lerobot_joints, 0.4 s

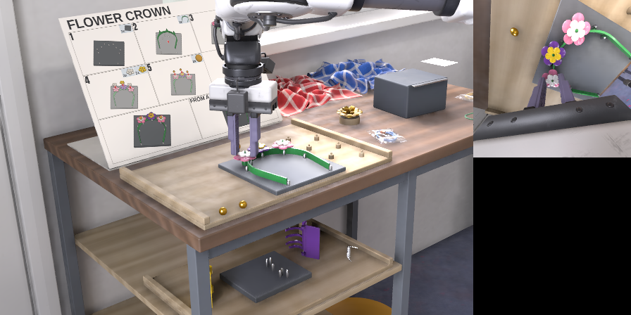R joints -51 98 107 102 86 72 17, 742 25 48, 0 2 -100, -92 -40 -1, 24. Torso joints 622. Camera 6 875 469, 62 -70 -36, -76 -65 -4
{"j1.pos": -51.1, "j2.pos": 98.0, "j3.pos": 107.2, "j4.pos": 102.1, "j5.pos": 86.2, "j6.pos": 72.3, "j7.pos": 17.0, "grip.pos": 22, "t1.pos": 621.9}

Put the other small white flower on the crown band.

{"j1.pos": -51.0, "j2.pos": 98.0, "j3.pos": 107.2, "j4.pos": 102.1, "j5.pos": 86.2, "j6.pos": 72.3, "j7.pos": 16.5, "grip.pos": 36, "t1.pos": 621.9}
